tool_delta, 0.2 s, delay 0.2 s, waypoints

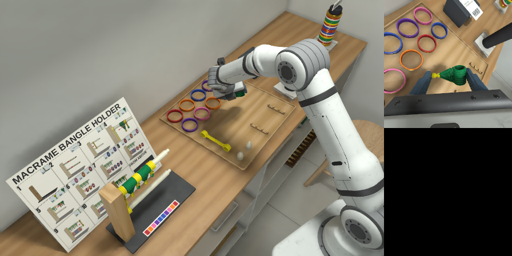R 167 888 940, 36 79 50, 91 -42 1, 76. Base. Camera 1015, 0 76 65, 100 0 0

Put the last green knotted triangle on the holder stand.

R471478448496523473490 B500500500
